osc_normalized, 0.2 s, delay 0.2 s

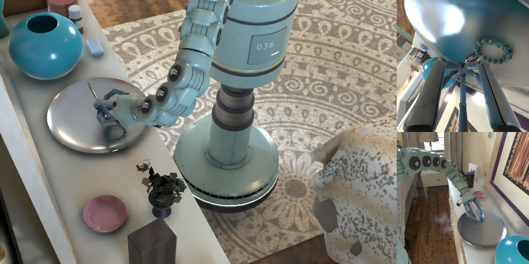R 158 -550 43, -75 -30 -59, 18 -95 26, 0, tips 0 -3 190, -10 3 180, 3 4 190, -6 8 193, -10 -3 193. Camera 1287 -854 1275, -58 32 -75, 42 90 6

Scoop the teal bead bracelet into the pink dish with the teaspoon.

[0.014, 0.001, 0.048, 0.000, 0.000, 0.000, 0.99, 0.000, -0.024, 0.009, -0.033, 0.012, -0.011, 0.017, 0.023, 0.017, -0.014, 0.023, 0.013, -0.023, -0.006, 0.011]
